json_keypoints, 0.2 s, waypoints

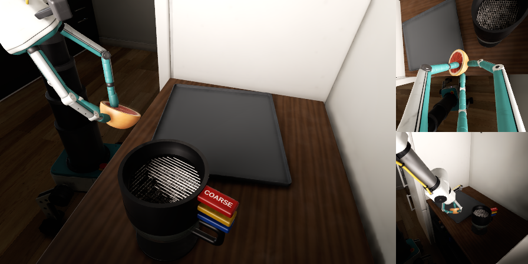R 360 -435 186, 42 17 -89, -63 -65 -42, 27, tips 0 -15 200, 19 11 200, -18 13 199. Base. Camera 541 -793 440, -2 77 -63, 100 7 5
{"arm": {"points": [310.0, -455.1, 292.7, 374.8, -419.6, 195.3, 345.2, -450.0, 175.7], "thumb": [0.0, -15.3, 199.7], "index": [18.6, 11.2, 200.0], "middle": [-18.3, 12.8, 199.4]}, "base": [0.0, 0.0, 0.000]}

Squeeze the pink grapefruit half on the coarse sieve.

{"arm": {"points": [326.4, -423.6, 339.2, 367.4, -410.1, 226.1, 346.3, -433.8, 220.2], "thumb": [0.0, -0.7, 195.0], "index": [0.6, -0.2, 193.4], "middle": [-1.4, 1.4, 193.3]}, "base": [0.0, 0.2, 0.000]}
